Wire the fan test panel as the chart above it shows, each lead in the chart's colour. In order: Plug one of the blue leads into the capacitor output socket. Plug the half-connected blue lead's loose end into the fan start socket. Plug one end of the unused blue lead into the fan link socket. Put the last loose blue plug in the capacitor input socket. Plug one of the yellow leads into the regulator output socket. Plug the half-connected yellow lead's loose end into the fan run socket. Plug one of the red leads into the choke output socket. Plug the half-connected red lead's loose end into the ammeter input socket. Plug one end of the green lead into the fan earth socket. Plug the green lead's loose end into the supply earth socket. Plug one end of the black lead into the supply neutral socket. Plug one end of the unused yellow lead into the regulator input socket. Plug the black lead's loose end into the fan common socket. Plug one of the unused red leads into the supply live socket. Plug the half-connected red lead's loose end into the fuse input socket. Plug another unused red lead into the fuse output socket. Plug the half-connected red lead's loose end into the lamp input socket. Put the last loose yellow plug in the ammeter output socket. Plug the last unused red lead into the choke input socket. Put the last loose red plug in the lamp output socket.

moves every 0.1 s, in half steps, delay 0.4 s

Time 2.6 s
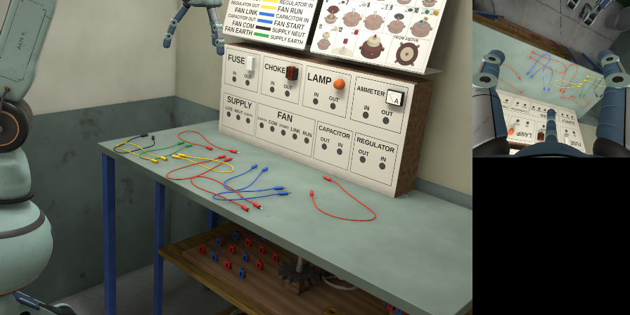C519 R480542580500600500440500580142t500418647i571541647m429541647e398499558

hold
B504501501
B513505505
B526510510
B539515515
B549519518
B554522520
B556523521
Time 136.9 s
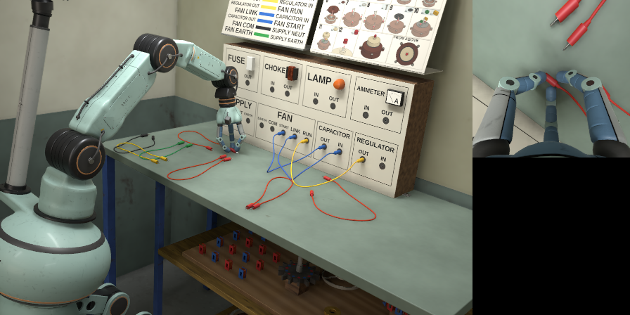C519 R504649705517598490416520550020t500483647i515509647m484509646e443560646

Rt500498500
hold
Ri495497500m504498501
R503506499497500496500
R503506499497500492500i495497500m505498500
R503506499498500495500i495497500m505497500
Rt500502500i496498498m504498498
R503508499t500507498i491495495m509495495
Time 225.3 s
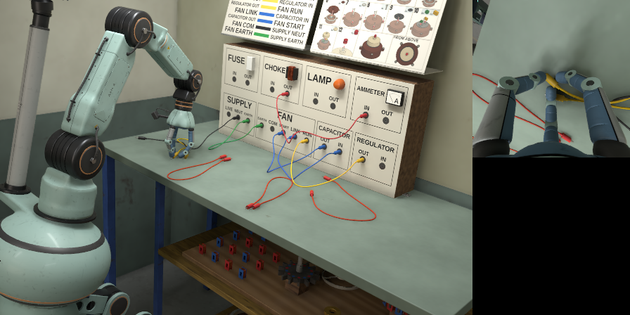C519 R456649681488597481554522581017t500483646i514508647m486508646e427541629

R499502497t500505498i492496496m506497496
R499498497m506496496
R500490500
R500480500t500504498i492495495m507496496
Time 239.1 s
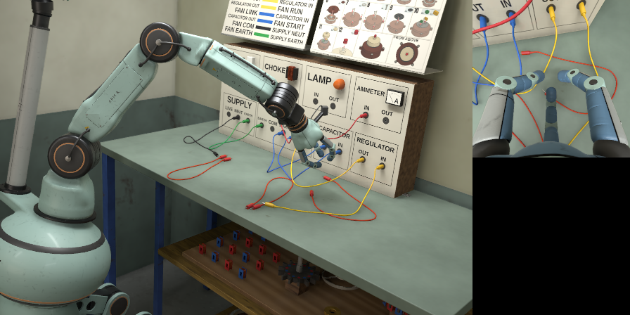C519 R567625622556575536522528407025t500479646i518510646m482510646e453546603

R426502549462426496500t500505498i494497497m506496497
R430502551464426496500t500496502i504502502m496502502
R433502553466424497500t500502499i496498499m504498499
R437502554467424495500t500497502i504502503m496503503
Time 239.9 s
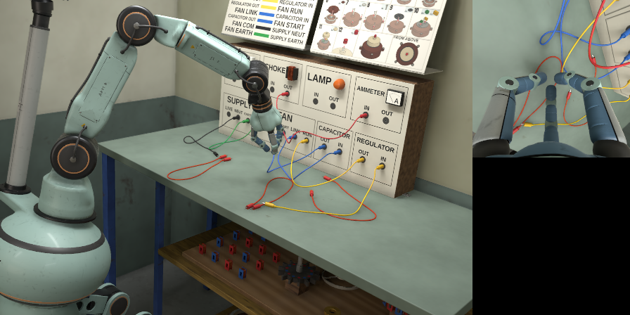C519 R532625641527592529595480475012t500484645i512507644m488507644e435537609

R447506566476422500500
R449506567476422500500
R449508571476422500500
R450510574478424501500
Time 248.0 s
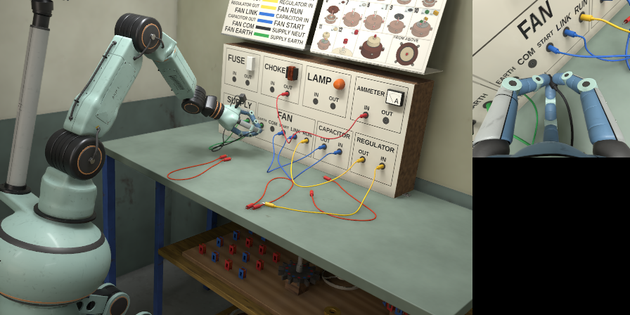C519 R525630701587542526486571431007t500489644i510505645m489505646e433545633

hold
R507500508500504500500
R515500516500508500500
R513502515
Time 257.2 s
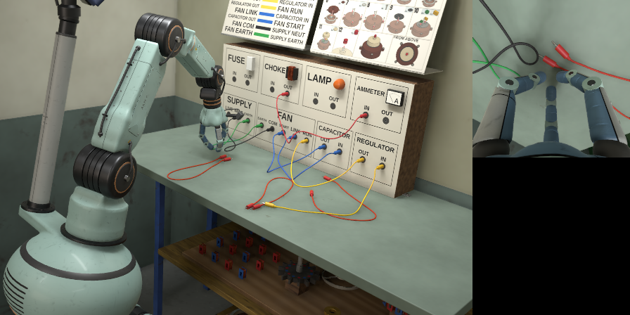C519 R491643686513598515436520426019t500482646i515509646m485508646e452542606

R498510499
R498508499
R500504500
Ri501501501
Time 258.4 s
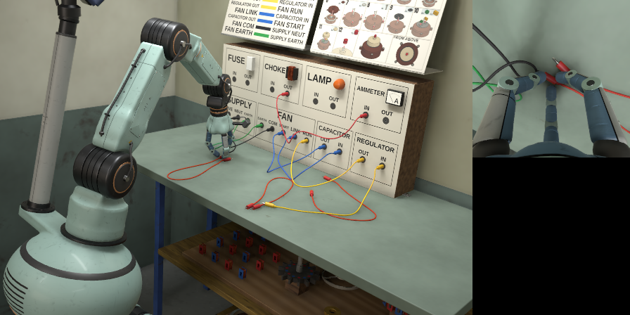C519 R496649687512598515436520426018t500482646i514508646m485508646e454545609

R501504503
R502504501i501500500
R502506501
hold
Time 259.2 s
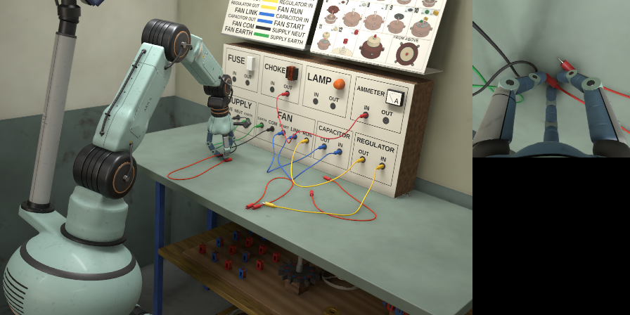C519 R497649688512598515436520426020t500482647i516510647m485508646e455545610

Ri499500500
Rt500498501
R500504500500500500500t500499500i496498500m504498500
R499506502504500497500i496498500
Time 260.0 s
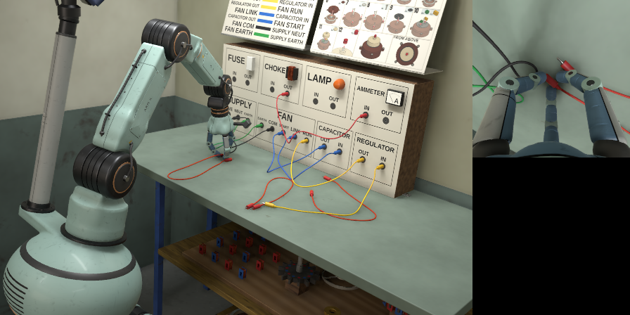C519 R497649688513598516436521426017t500483646i515508647m487508646e455545610

R501504503t500506498i491496495m509495495
R502500501t500506498i490495495m510494495
R502494501t500506497i490494494m511494494
R500486500t500507497i489494494m512494493
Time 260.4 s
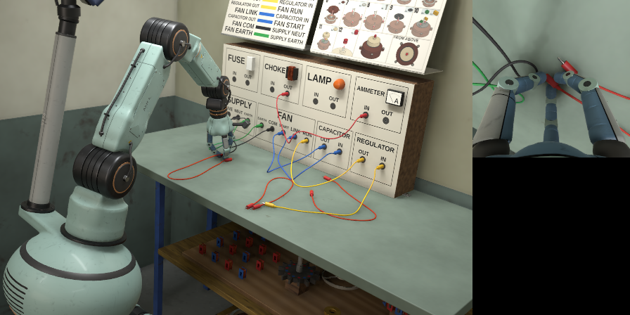C519 R497649688515597519437524426014t500483646i512507647m488507647e454544608

R500478500t500507497i488494493m513494493
R500474500i487495493m513494493
R500476500t500505498i485494492m514494492
hold
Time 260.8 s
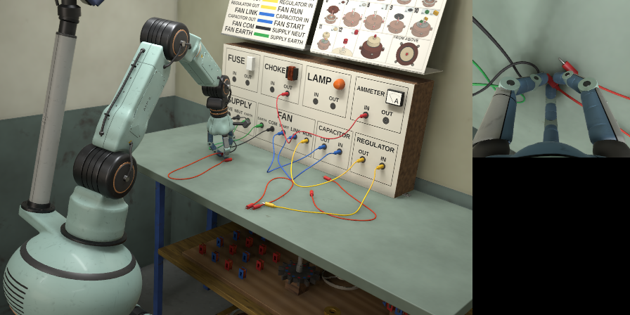C519 R497649688515597519437524426009t500487644i512505646m489505646e454544608

hold
R500500500t500506498m515494492
hold
hold
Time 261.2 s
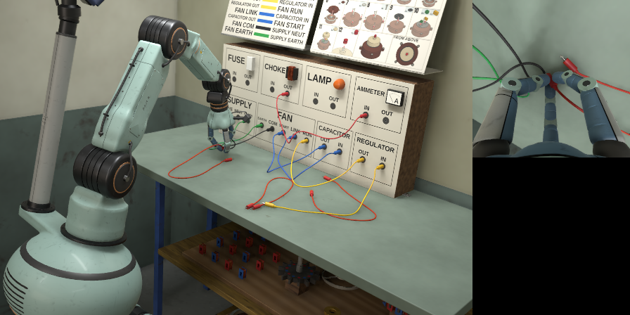C519 R497644688515597519437524426007t500489644i511504645m490504646e453543607

R497490507t500506497i484494491m516493491
R493474519501500498500m516493490
R483462545509502491500
R470458574520504481500t500507496i483493490m517493490
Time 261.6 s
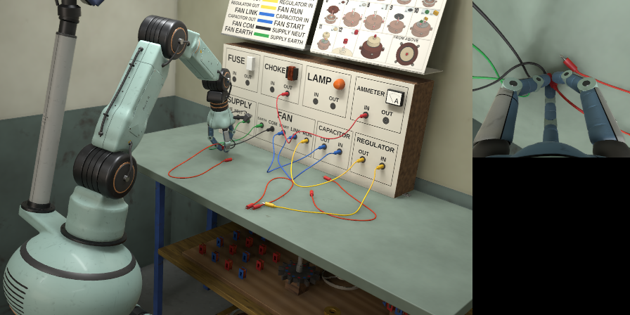C519 R497644688515597519437524426006t500490644i511504646m490504646e453543606

R465464589528504473500i483493491
R467472593532504469500
R472480588535506468500
R474488585534506470500
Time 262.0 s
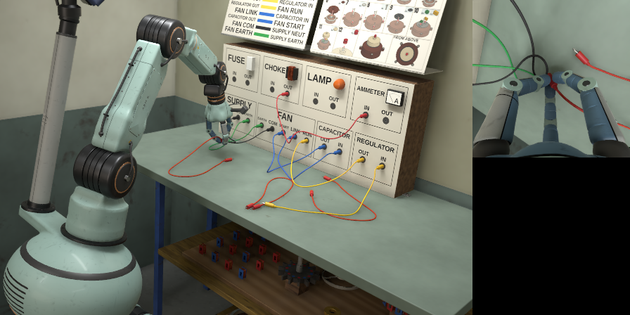C519 R494638695520595523437530428006t500490644i512504646m490503646e452543607

R478492585533504471500
R486496586531504471500
R496500593531504471500
R509506599531504472500
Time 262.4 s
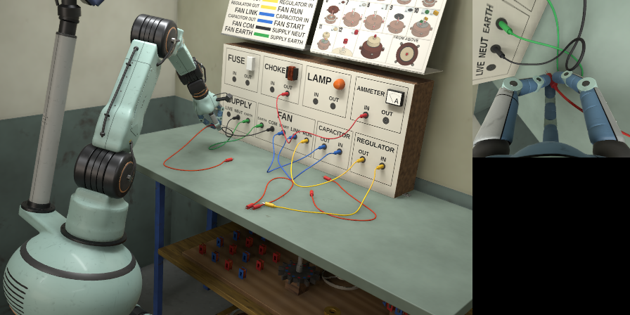C519 R488631715542580543445559441006t500490644i511504646m490503646e447543611

R520508580523502480500
R526506552512500488500
R522502524
hold
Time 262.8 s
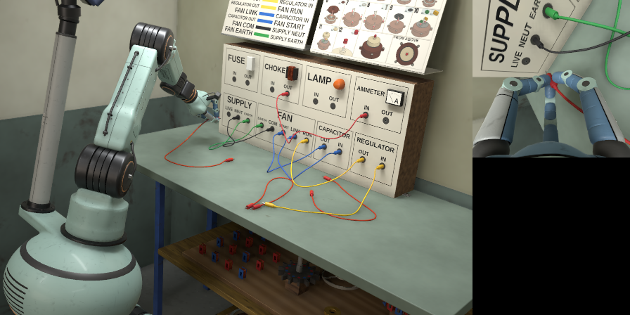C519 R486630735557559557458581458006t500490644i511504646m490503646e444550622

hold
hold
R502500501
R508500506503502499500
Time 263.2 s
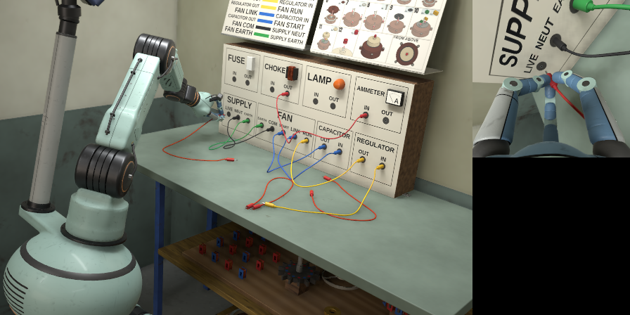C519 R490631745562550561464586465006t500490644i511504646m490503646e444558631

R514500513504502497500
R514500513
R507500508
R504502506
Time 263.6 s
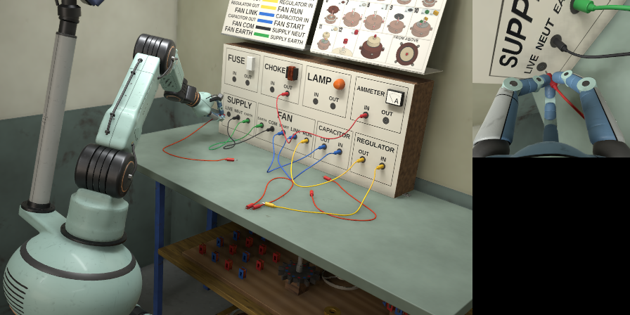C519 R491631745562550561464587465006t500490644i511504646m490503646e444558631

R503502508
R504502506
R506500505
R508500506
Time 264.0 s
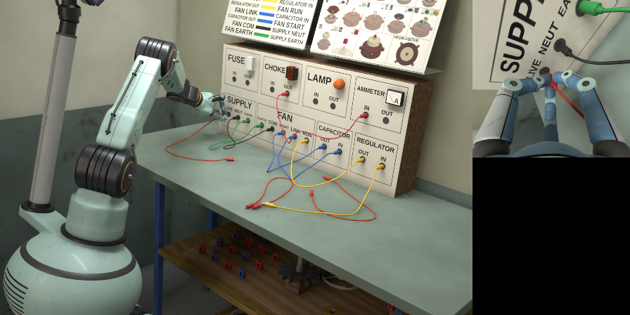C519 R493631748563548561465588467006t500490644i511504646m490503646e445561632

R506500505
R505500504
hold
hold
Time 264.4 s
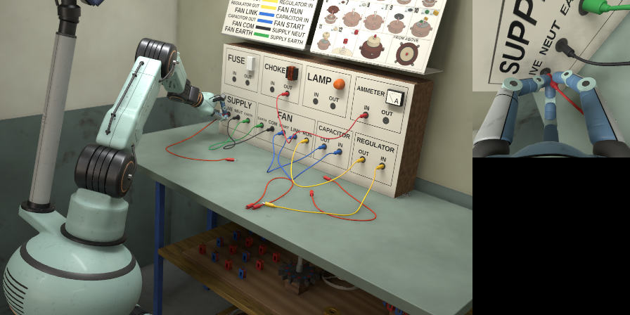C519 R494631749563548561465587467005t500491643i512504646m490504646e445562633

R510500507
R516500514t500512494i475488483m524488483
R518500517t500516491i469485476m529484477
R520502518i469484475m529483476
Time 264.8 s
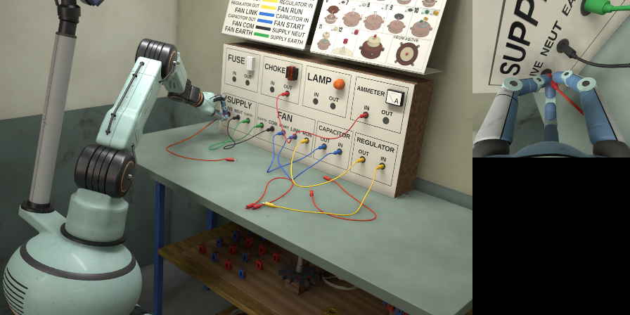C519 R494631749563548561465588467005t500491643i512504646m490504646e445562634

R516504512
Rt500511493i471490478m528489478
R505508503
R499508497
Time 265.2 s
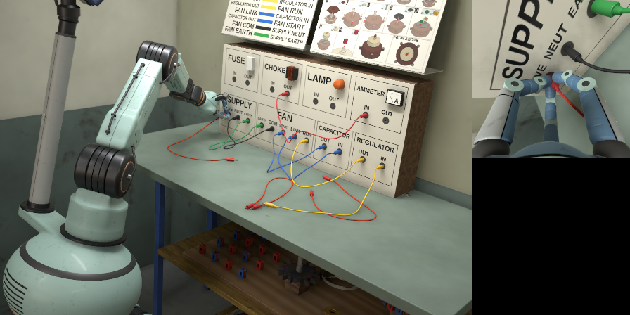C519 R496631751563548561465588467001t500495641i511502645m491502645e446564635

R496508494
R496508494
hold
hold
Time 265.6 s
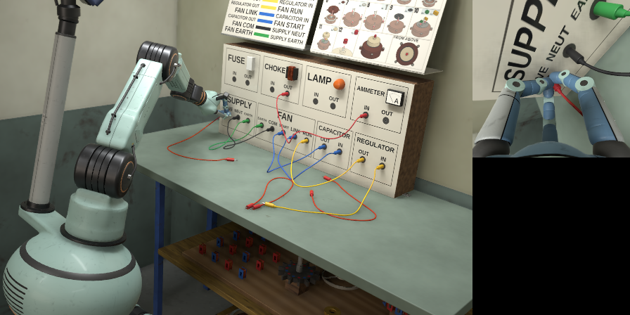C519 R496630752563548561465588467000t500496640i510499644m491500645e446564635

R501508498t500509494i476491482m526489480
R503508499t500501499i488497492m514496491
Rt500490505i502505501m499505500
Rt500485506i509510503m491509502
R497506496t500485506i509510503m491509502
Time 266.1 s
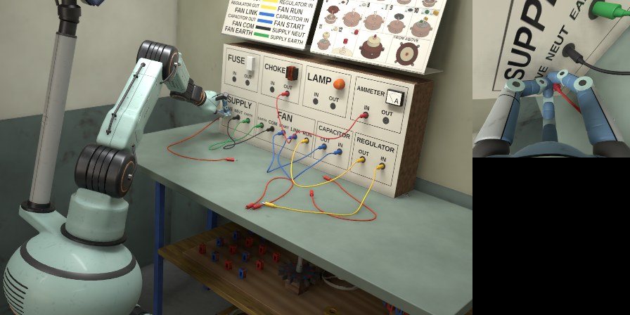C519 R496630751563548561465588467000t500496641i509497644m491499645e446563635

R493502492t500488504i508509502m492509502
R483492483499500502500t500489503i502507501m497505501
R472482469498504504500t500491502i500504500
R458472443494512513500t500498500i499502500m501501500
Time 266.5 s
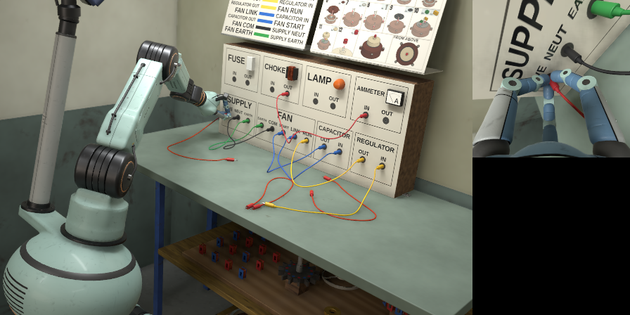C519 R496631751563548561465588467012t500488644i514502645m486504646e446564635

R451470420491520524500t500502500
R459474404487528532500
R475486398485532537500t500502500
R490494398483536541500
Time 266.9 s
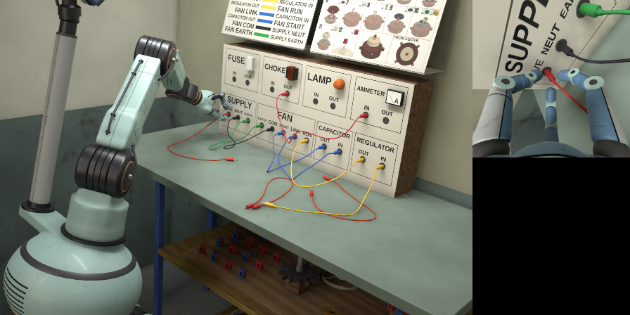C519 R491629746563550559462586467029t500475647i519510647m481510647e445560632

R504500396482538543500
R515508397480538543500
R526512397481538544500t500502500i499499500
R535520402482536543500t500506497i493496497m506496497
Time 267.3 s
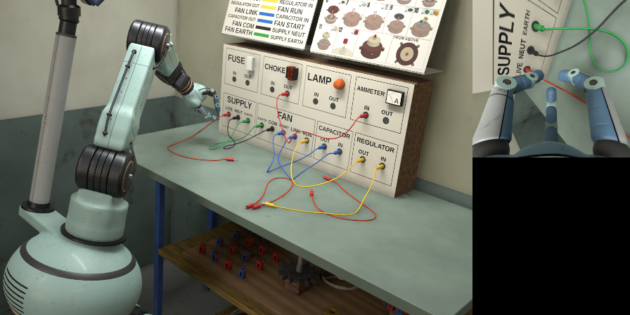C519 R484625725559569541437572471027t500478647i518511647m482511647e442548620

R544532406483534541500t500503500i497499500m503498500
R547552427486530535500t500506498i493496497m507496497
R544566448486526529500t500498501i501501501m499501501
R531558471492516518500t500499501i502501501
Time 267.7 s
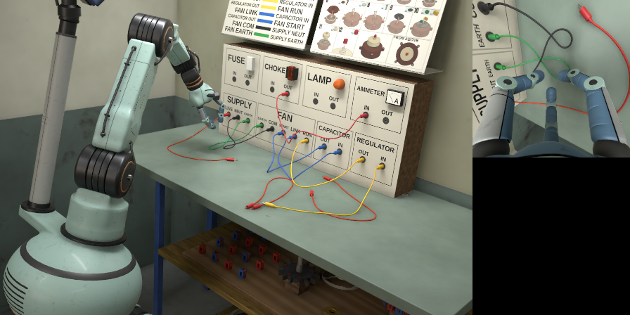C519 R488627702542589517412545485025t500480647i518510647m482511647e445543611

R518542484496508509500t500498501
R506520492
hold
R500500500
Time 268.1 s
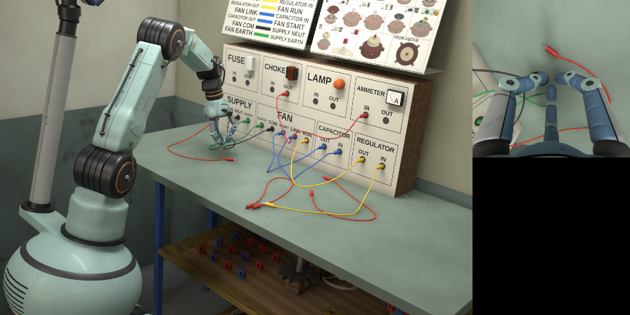C519 R496639687522598501402522501016t500483646i513508645m486508645e451545611

hold
R503502499
R512510488
R521518479
R518520480498500499500
R511520485
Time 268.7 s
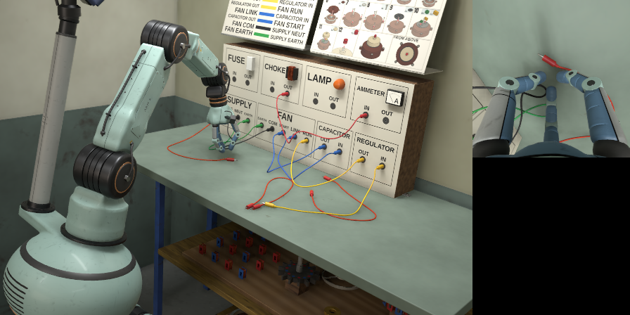C519 R498642686520598500402520502020t500482647i515509646m484509646e454546612

R505518494
R503514499
R502508501
R500506500
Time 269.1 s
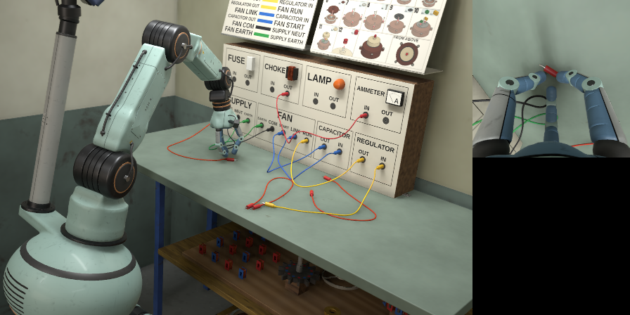C519 R501646682520598500402520502020t500482647i515509646m484509646e455547611

hold
hold
hold
R502502501
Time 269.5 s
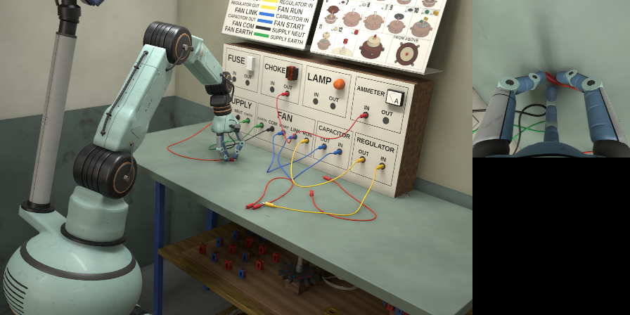C519 R502649682520598499402520502020t500482646i515509646m484509646e456547612

R504502500
R504504500
Rt500499500
R502504501t500499501
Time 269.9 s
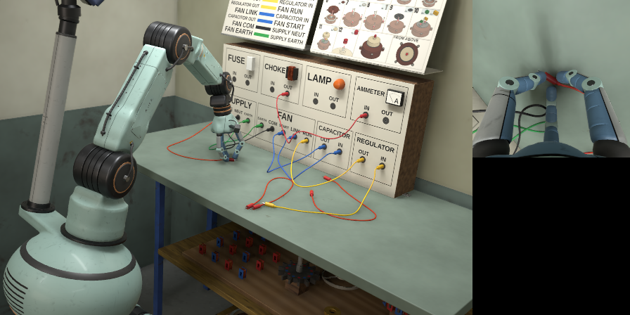C519 R502649682520598499402520502020t500482646i515509646m484509646e456547612

R502506501
R503506499t500499501
hold
hold
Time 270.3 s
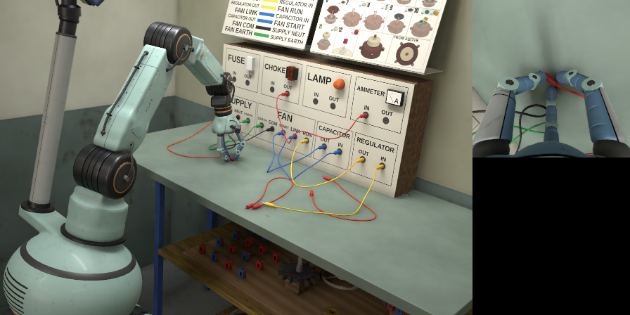C519 R502649682520598499402520502020t500482646i515509646m484509646e456548612

hold
R502506501500500496500t500499500i496497500m504498500
R502508501500500491500
Rt500499501i496497500m504497500
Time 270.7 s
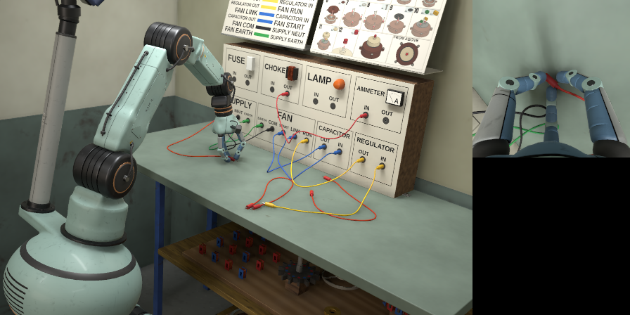C519 R503649681520598499402520502020t500483646i515509646m484509646e456548612

Rt500498501i496498500m504497500
Rt500501500i497499499m502499499
R502506501t500505498i492496496m507496496
R502502501t500506498i491496495m508496495
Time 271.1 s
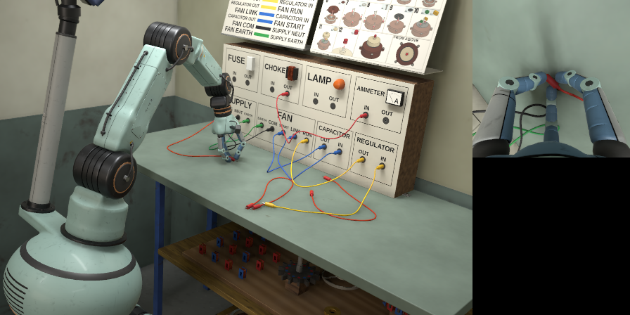C519 R503649682524597500403524502015t500483646i513507647m487508646e455547612

R502498501i492496496m508496496
R502488501t500505498i491495495m508495496
R500480500t500506498i490495495m509495495
R498476499t500505498i489495495m510495495
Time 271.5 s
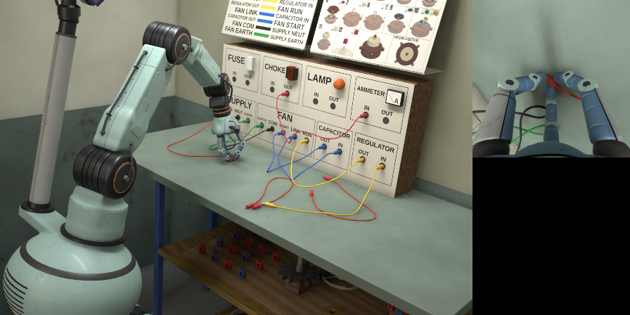C519 R503650682524597499403524502013t500484646i511506647m488507646e455547612

R500476500t500506498i488495494m512495494
R500484500t500506497i487494493m513494493
Rt500507497i486493492m514494493
Rt500508496i485493491m515493492
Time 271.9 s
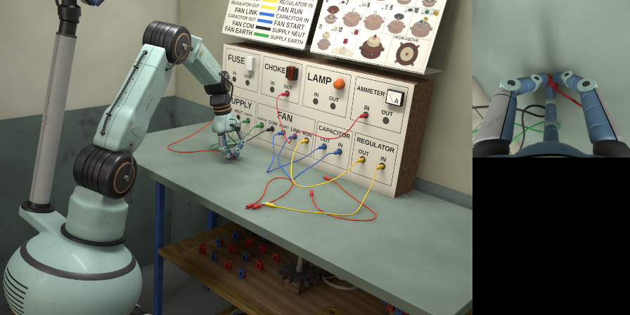C519 R503647682524597499403524502009t500487645i511505646m488505646e455547612

hold
R499496502t500508496i484493491m516493491
R498482508501498498500t500509496i483492490
R493462519502496496500
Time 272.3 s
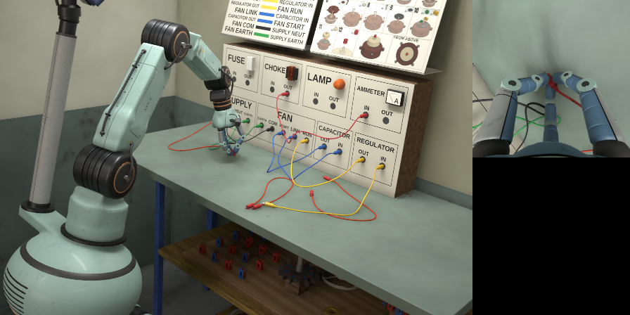C519 R503644682524597499403524502008t500488645i510504646m489504646e454546611

R482438538507490490500
R473422558512480484500
R468420569515474478500
R470422574519470474500
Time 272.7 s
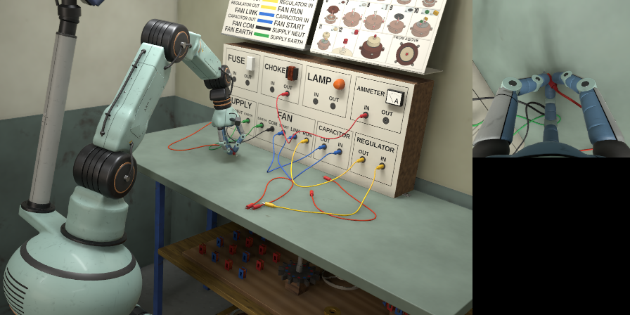C519 R503642682525597500403525501007t500488644i510504646m489504646e454545610

R471426577521466470500
R471428577523464469500
R473432580523464469500
R477436582521464470500
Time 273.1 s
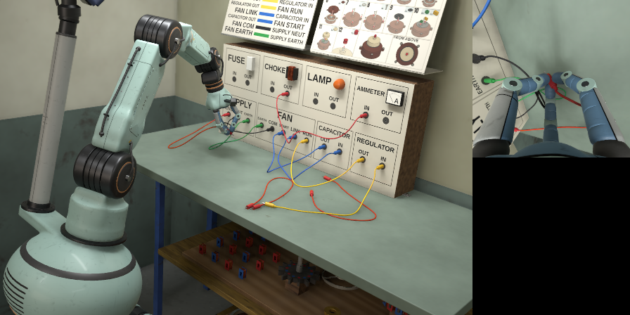C519 R498627694535593511407536491007t500489645i510504646m489504646e449543608

R480438590521464470500
R486442591522468473500
R501456591517472477500
R517468587514478480500
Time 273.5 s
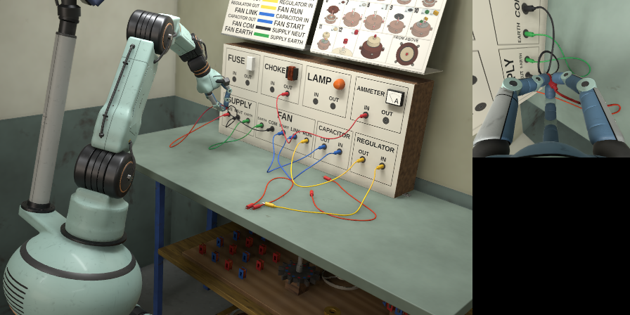C519 R493611711548580535422558476007t500489645i510504646m489504646e445540606

R524484566510486487500
R522496537
R517500517503498499500
hold
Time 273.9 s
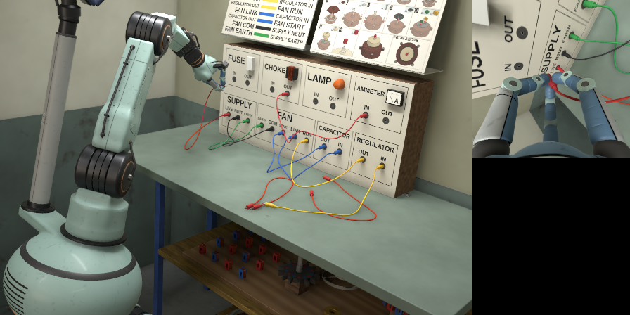C519 R490598732552563558442575469007t500489645i510504646m489504646e444543611

hold
hold
hold
hold
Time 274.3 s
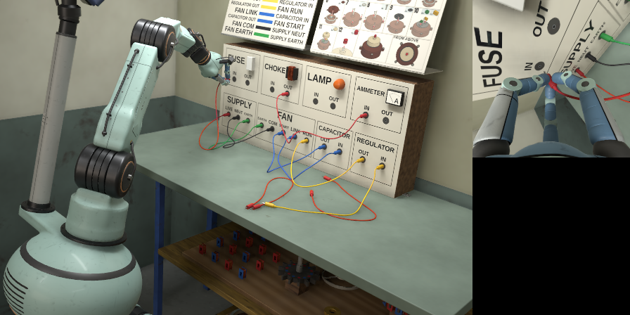C519 R494596742551558564449580469007t500489645i510504646m489504646e445547617

hold
hold
hold
hold
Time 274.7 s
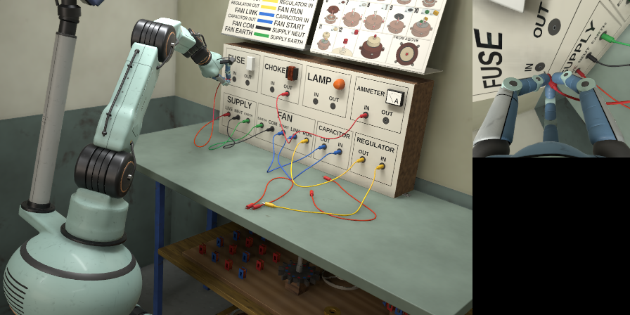C519 R494596742551558564449580469007t500489645i510504646m489504646e445547617

hold
hold
hold
hold
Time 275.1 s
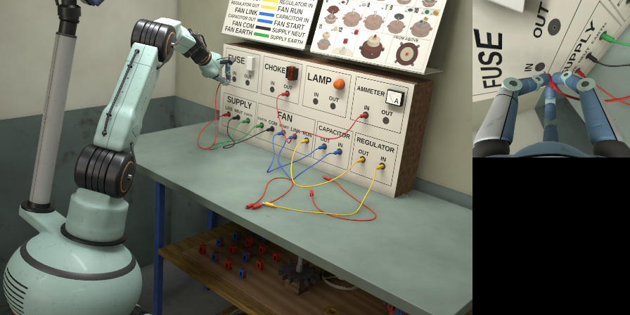C519 R494596742551558564449580469007t500489645i510504646m489504646e445547617

R506500505504502497500
R513500510504502495500
R510502511503502495500
R507502508
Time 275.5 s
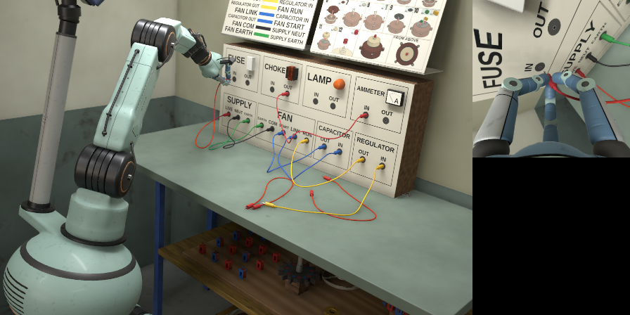C519 R494596742551558564449580469007t500489645i510504646m489504646e445547617

R504502506
R503504508
R503502508
R505500504
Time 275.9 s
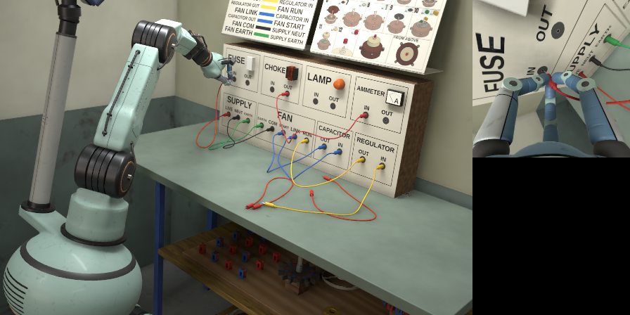C519 R496596744553555564450582471007t500489645i510504646m489504646e446548619

R507500503
R506500505
R505500504m516491491
hold
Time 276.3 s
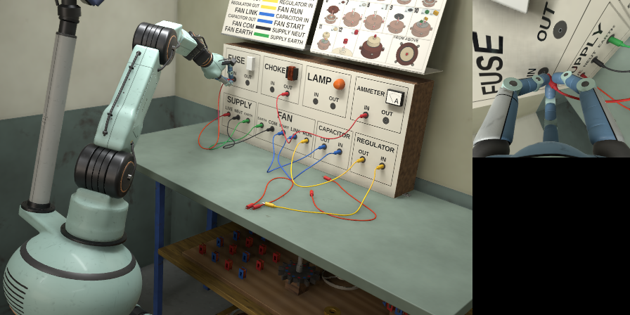C519 R497596745554555564451582471007t500489645i510504646m489505646e446550620

hold
R509502509t500514492i475488482m524487483
R516502514t500519488i470485476m529484477
R518502517i469484475m529484476
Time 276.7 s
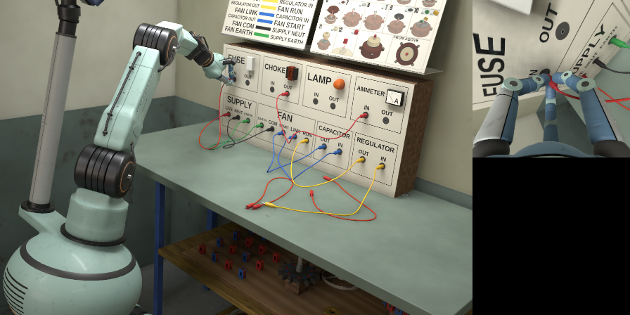C519 R497596746553555564451582471007t500489645i511504646m489505646e446550621

R520502518m529483476
hold
Ri471489478m529489478
R504508502t500512492
